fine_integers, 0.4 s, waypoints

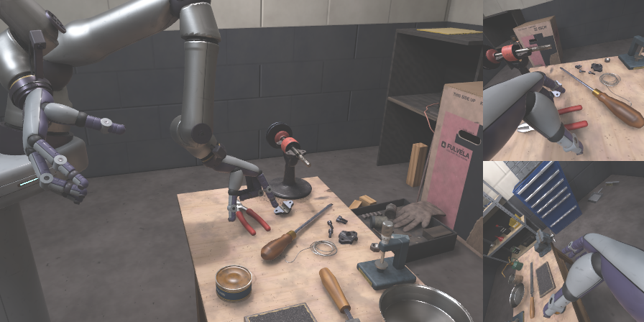R 427 83 312, 71 53 -45, 38 -84 -39, 106, tips 16 -12 136, 28 115 137, 5 116 138, -18 116 134. L 439 456 49, 36 -12 -93, -25 -97 3, 68, tips 17 10 136, 28 -113 138, 6 -36 99, -11 -31 88. Camera 970 -212 558, -59 70 -41, 76 64 -1
42708,8294,31195,-22866,-2166,-12026,10560,1639,-1214,13572,2838,11469,13733,550,11575,13786,-1762,11578,13387,43914,45577,4919,29876,-3719,5815,6826,1653,1025,13613,2819,-11289,13790,550,-3613,9867,-1090,-3077,8803

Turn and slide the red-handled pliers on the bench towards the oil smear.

42703,8296,31188,-22867,-2169,-12022,10560,1639,-1214,13572,2838,11469,13733,550,11575,13786,-1762,11577,13388,43924,45680,4554,29935,-3462,5828,4347,1664,-542,13704,2631,-9388,13878,550,-3645,9804,-1091,-3083,8818
